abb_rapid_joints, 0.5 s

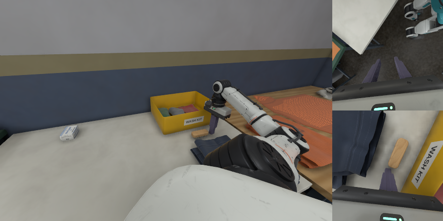R joints -58 50 85 92 70 -110 -95, 100 -691 25, 0 0 -100, 81 -59 0, 0. L joints 96 72 -58 118 109 -112 -39, 365 315 221, 15 -10 -98, -99 -1 -15, 51. Torso joints 283. Base. Head -66 29. Camera 107 -83 459, 36 -80 -48, -91 -41 0
T_ROB_R: MoveAbsJ [-57.9,50.0,84.8,92.3,69.5,-109.8,-94.6], vmax, fine, tool0;
T_ROB_R: g_MoveTo 0.0;
T_ROB_L: MoveAbsJ [96.4,71.8,-57.9,117.9,108.5,-112.1,-38.6], vmax, fine, tool0;
T_ROB_L: g_MoveTo 50.8;
Set_torso [282.9];
Set_base [0.0,0.0,0.0];
Set_head [-65.9,28.6];

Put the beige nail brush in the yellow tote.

T_ROB_R: MoveAbsJ [-57.0,52.3,90.1,98.2,71.3,-115.6,-82.8], vmax, fine, tool0;
T_ROB_R: g_MoveTo 58.9;
